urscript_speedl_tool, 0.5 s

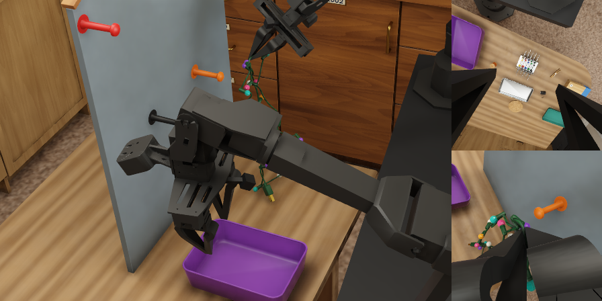R -8 826 1357, -72 70 -7, -61 -57 56, 0. L -76 722 742, 2 100 2, -31 3 -95, 66. Camera 1177, -5 62 78, 100 8 0

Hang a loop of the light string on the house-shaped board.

speedl(in_tool([-0.007, -0.001, 0.049, -0.14, 0.12, 0.28]), a=5) # right
rq_move(255) # right
speedl(in_tool([0.000, 0.000, 0.000, 0.00, 0.00, 0.00]), a=5) # left
rq_move(0) # left
